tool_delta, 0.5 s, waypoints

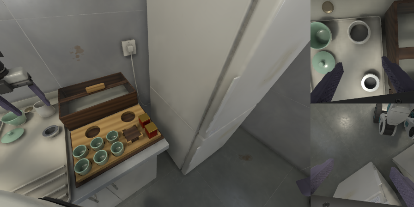R 358 273 37, 0 100 0, -97 0 24, 128. L -516 359 352, -7 99 11, 82 0 58, 88. Base. Camera 1273, 0 69 72, 100 0 0

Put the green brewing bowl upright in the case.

R500500500500500500500 L579387546501505497500 B500500500
